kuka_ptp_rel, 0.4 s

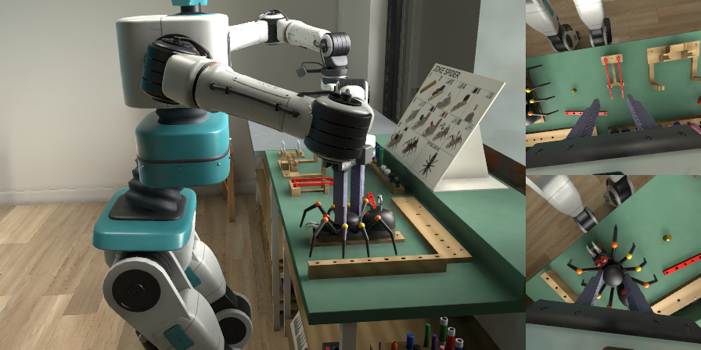R joints 74 36 -86 114 -104 91 -58, 387 -118 63, 0 0 -100, 70 72 0, 48. L joints 100 47 -102 115 -85 83 -113, 409 192 136, 0 0 -100, -2 100 0, 64. Torso joints 327. Base. Camera 161 -1146 497, 4 95 -31, 100 -5 -2

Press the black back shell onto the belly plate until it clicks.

R: PTP_REL {A1 0.43, A2 0.16, A3 0.38, A4 0.18, A5 0.58, A6 0.43, A7 -0.05}
R: GRIP(38.1)
